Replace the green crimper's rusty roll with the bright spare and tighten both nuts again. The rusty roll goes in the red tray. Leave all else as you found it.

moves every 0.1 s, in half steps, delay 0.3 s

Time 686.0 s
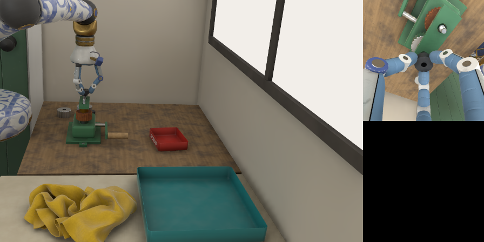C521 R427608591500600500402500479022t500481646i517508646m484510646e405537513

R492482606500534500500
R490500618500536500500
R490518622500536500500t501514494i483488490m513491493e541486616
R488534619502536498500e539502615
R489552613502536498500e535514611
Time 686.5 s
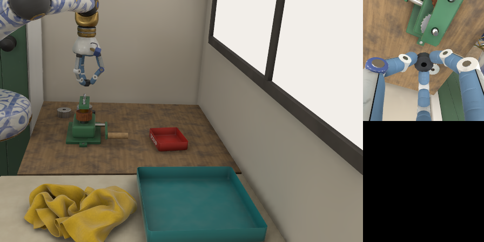C521 R427603601500600500400500493022t500481646i517508646m484510646e410531525

R490566604502536498500t501514493i482488489e530522606
R492586588502538500500e527534594
R494600568502538500500e525544579
R497600542502536498500t501514494e522544557
R497592522502534498500
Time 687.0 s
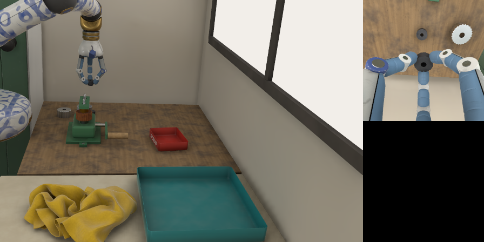C521 R423613634500600499404500529022t500481646i517508646m483510646e420532555

R499572506502522498500t501514494
R500552500t501515493m513492493
R500532498t501515493i482488489
R500522498t501515493
Rt501514493
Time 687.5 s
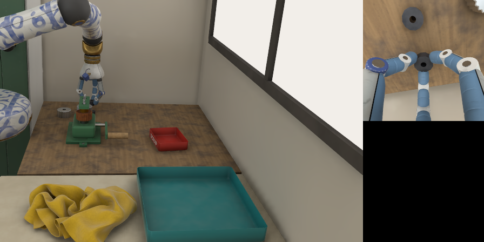C521 R422637644500600499417500555022t500481646i517508646m483510646e425542570

R500508500t501514493i483489490
Rt501514494
Rt501514494m512492494
Rt501510496i487491494m509494496
Rt500504499i495497498m503498499
Rt500499500i501500500m500501500
Rt500499500i501501500m499501500
Rt500498500i501501500m499501500
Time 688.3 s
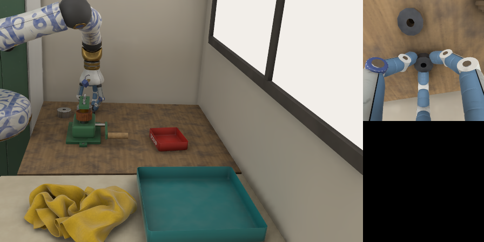C521 R423641644501600500417500555022t500481646i517509646m483509646e425543571

Rt500498500i501501500m498501500
Rt500496500i503501500m497502500
Ri503502500
Rt500498500m499500500
Ri501501500
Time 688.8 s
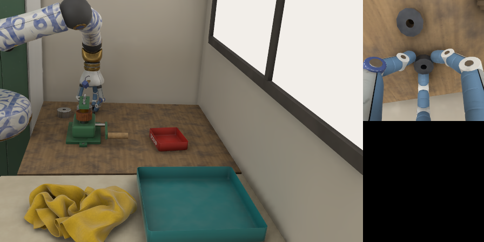C521 R423642644500600500417500555028t500478647i519510646m481511646e425544571

R500496500
R500478500
R500456498500502500500t500498500i502501500m498502500e493480487
R499430492500512500500t500492500i507505500m492505500e486466478
R502412484500524500500t500486500i512508501m488508501e477450469
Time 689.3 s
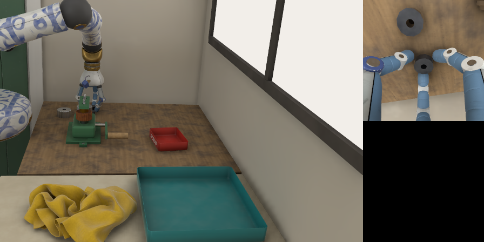C521 R423641644500600500417500555033t500475647i522511646m479511646e425544571

R504402466500530500500t500483500i515509501m485509501e471440454
R505400444500532502500t500482500i516510500m484509500e465436436
R507408422500532502500t500486500i513508500m487507500e459438419
R509422408500532502500e452446410
R512440397500532502500e447454405
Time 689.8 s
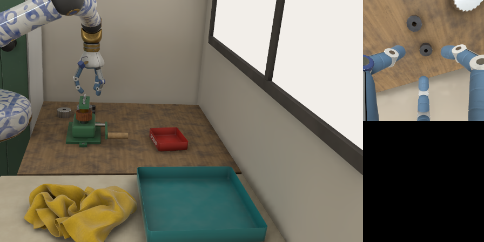C521 R423621639501600500427500569065t500459647i535520647m466520647e421533564

R513452387498532502500m498501500e443462403
R512464381498532502500e439470402
R512476379498532500500e435480406
R512490379500530500500
R514500383500530502500
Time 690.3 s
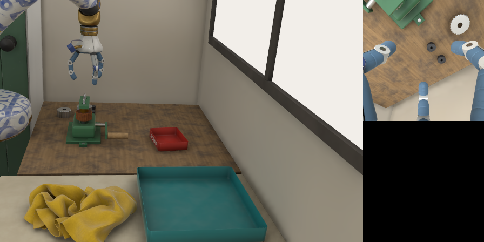C521 R426604614500600500450500586088t500448647i545526647m455526647e408519540

R512516397498532502500
R507532420498530502500
R503548456498518500500e494510479
R502560484t500503500i498499500m502499500
R502556498i497498500m504498500
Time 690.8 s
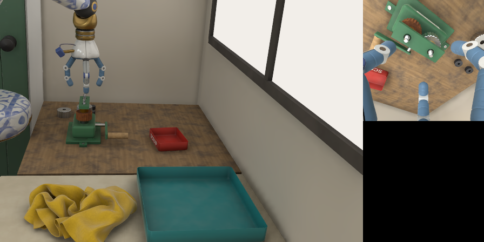C521 R429603587500600501473499596088t500448647i545526647m455526647e391516519

R500540500t500507499i491495499m509495499
R500518500t500501500i499499500m502499500
R500506500t500499500m498501500
hold
hold
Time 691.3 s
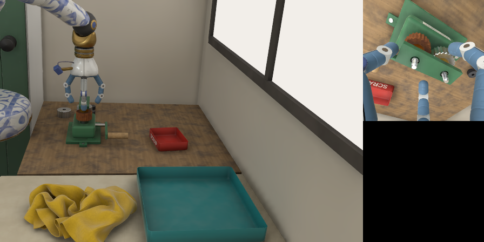C521 R429616582500600500481500598080t500452646i541524647m459524647e393520516

Rt500503500i497499500m503498500
Rt500505500i496498500m504498500
Rt500505500i496498500m504498500
Rt500500501i496497500m504498500
Rt500499500i496497500m504498500
Ri495497500m504497500
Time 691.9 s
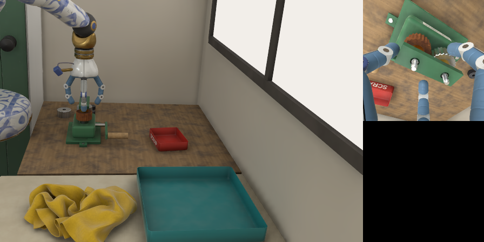C521 R429616582500600500481500598077t500453647i540523647m460523647e394520517

Ri495497500m504497500
Ri495497500m504497500
Ri495497500m505498500
Ri495497500m505498500
Ri495497500m505498500
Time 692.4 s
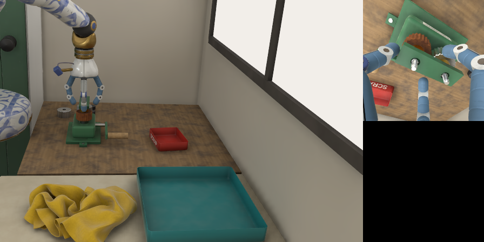C521 R429616582500600500481500598068t500453647i534519647m465520647e394520517

Ri495497500m504497500
Ri495497500m504497500
Ri495497500m504497500
Ri495497500m504498500
Ri495497500m505498500
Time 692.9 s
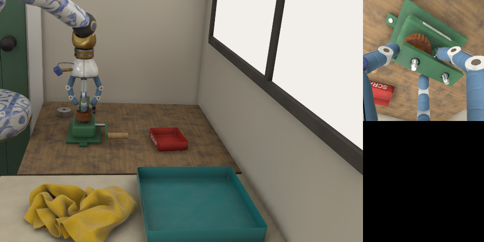C521 R429616582500600500481500598056t500453647i526515647m473516647e394520517

Ri499500499m505498500
Rt500501500i497499499m501499500
Rt500506499i491496496m506497497
Rt500510498i486492494m511494494
Rt500512498i484491493m514492493
hold
Ri485493493
hold
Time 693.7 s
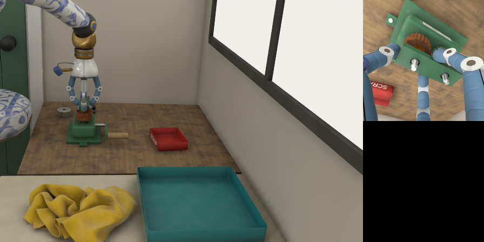C521 R429616582500600500481500598048t500455646i522512647m477513647e394520517

Rm514494495
hold
hold
R500498502
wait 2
R500478502
R500458502
R500446502i484495493m514496494
R499444506
R498448534e500488518
R494458570e523488541
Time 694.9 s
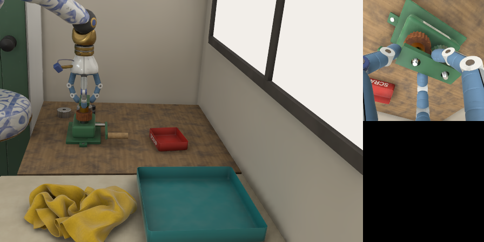C521 R429612582501600500481500598045t500457646i521510646m478511646e392518517

R492480600e544490568
R491498612e555494583
R490516618
R490530618
R491546610502500500500i484495493m516496494
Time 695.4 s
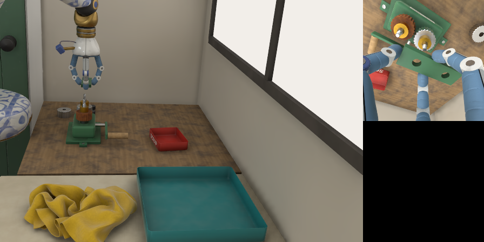C521 R428602594500600500481501598045t500458646i520511646m478512646e394514525

R490560600e556536587
R492578584e553546579
R494590568t500507499m515496494e548550570
R497592542e540548553
R498584520
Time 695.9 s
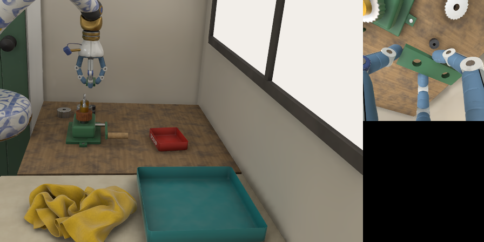C521 R426611623500600499481501598045t500458646i520512646m478512646e409518550

R499568506
R500548500
R500532498
R500522498
hold
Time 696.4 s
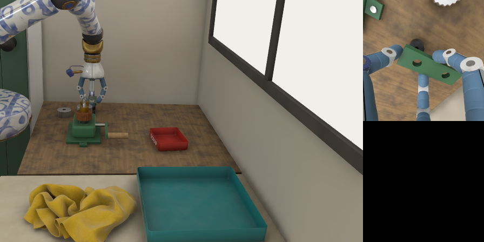C521 R425633634500600499481501598045t500458646i520512646m478512646e419530564

R500502500
hold
R500500500
Ri484495493m515497494
Rt500506499i485495494m514496495
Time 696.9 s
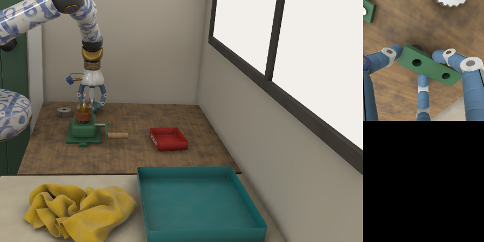C521 R425638633500600500481500598045t500458646i520512646m478512646e420532565

R500500500t500503500i492498498m507499498
Rt500499500i500499500m500499500
Ri501500500m499500500
Rt500498500i501501500m499501500
Rt500498500i501502500m499502500
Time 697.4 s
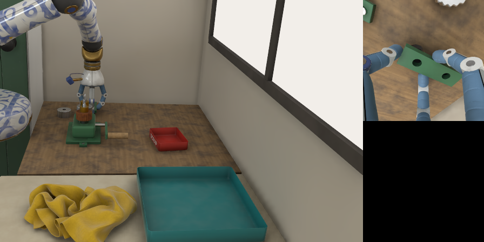C521 R425638633500600500481500598045t500458646i521512647m478513646e420532565

Rt500497500i502502500m498502500
Rt500492500i512507499m488507500
Rt500490500i518510499m484509500
Rt500494500
Rt500499500
Rt500503500i503502500
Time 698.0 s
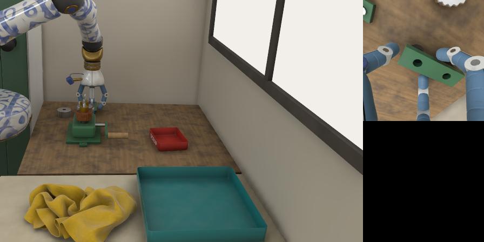C521 R425638633500600500481500598063t500451647i529517647m469517647e420532565

Rt500504500m499501500
Rt500504500
Rt500504500
R500488500
R500466500t500501500m501500500
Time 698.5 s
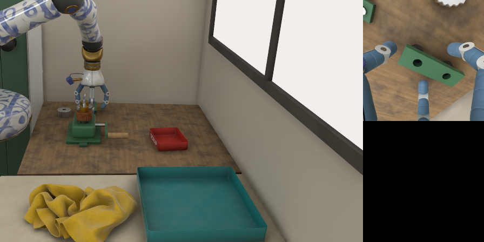C521 R425638633500600500481500598080t500450647i541523646m460523647e420532565

R501438494t500505500i495497500m505497500e482472478
R502414486t500511500i490494500m510494500e474462465
R502402468t500512500i490494500m510494500e464452449
R504398446t500512500i490494500m511494500e454446432
R505408420t500502500i498499500m502499500e447450417
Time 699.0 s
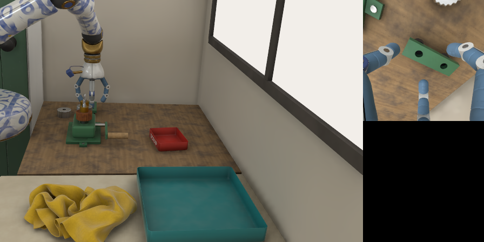C521 R425632633500600500481500598076t500454647i540523646m461523647e418529563

R510424400t500505499i493496499m507496498e440458406
R511442387t500503500i498499500m503498500e437470402
R510456378t500505500i496498500m503498500e437482400
R511472374t500502500i497498500m502499500e437492402
R511486372t500507498i491495497m509495497e438502406
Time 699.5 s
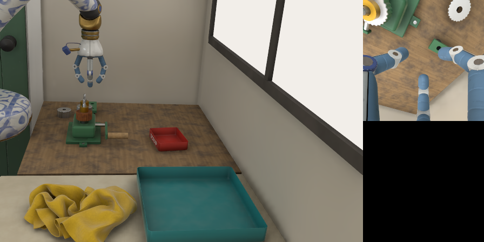C521 R427606615501600501481500598047t500468646i527516646m474515646e406516544

R509506384t500501500i499499500m502499500e447512421
R507524402t500505499i495497499m505497499e461516437
R505546436t500498501i503502502m496502502e486518462
R503566470i502501501m498501501e516520488
R501570494t500503501i498499501m502499501e528518503
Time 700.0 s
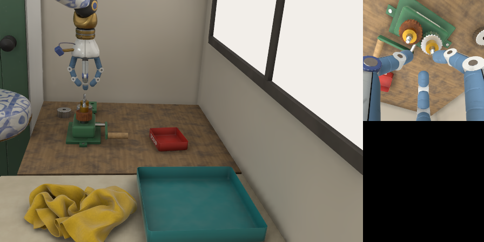C521 R429602586500600501481499598033t500474645i521512645m480512645e389515519

R500558500t500504500e527516507
R500534500t500505500i496498500m504498500
R500514500t500505500i496498500m504497500
Ri496498500m504497500
Rt500505500i496498500m504498500
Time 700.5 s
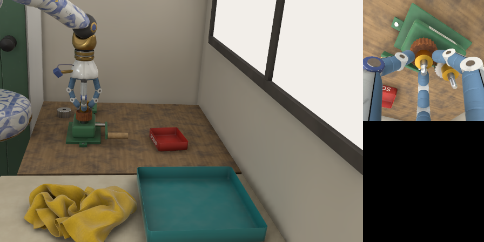C521 R430617578500600500481500598031t500477647i520512647m480511647e392520515

Rt500503499i497498498m504498498
Rt500506497i492495495m509495495
Rt500510494i487492492m514492492
Ri486492493
hold
R500484500i487493494
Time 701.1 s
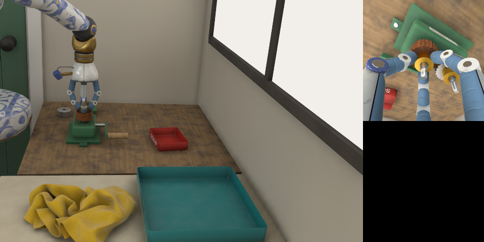C521 R430619578500600500481500598023t500481647i517510646m484509647e393520515

R500462500
R500442500
R500434502
R507442479e470494482
R517458442e464508464
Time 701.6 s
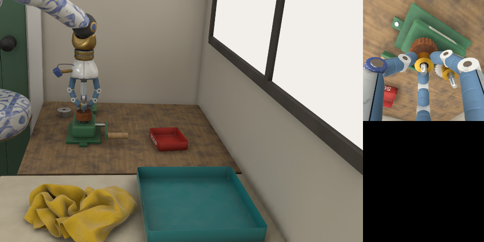C521 R430615578500600500481500598022t500481646i517510646m484509646e391519515

R527484408e461520451
R533512393e468528450
R533542391e479536453
R532566397e491544457
R526588414e504548462
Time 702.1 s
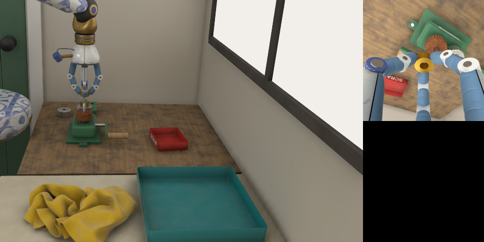C521 R433603568500600500481500598022t500481646i517510646m484509646e381518508

R518604436e516552470
R511606459e525550479
R507600479e530548487
R503582490e529538493
R500558498e521528496
